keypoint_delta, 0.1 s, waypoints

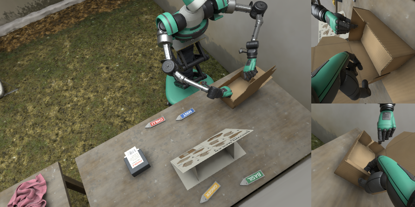R 312 1214 784, 13 99 6, 82 -14 55, 0, tips 16 42 122, 16 61 124, 7 46 60, -10 43 56, -22 42 51. L 522 1176 894, 49 76 -42, 74 -10 67, 17, tips 17 -24 107, 17 -67 108, 6 -44 68, -10 -40 61, -22 -40 54. Base. Camera 2049, -11 84 53, 99 13 0

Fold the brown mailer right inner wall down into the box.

R503526498491501503491502503t501512496i502490497m500500504r500500500l500500500 L498472437409559588399553584t500503499i500495499m500500504r500500505l501501504 B500500500
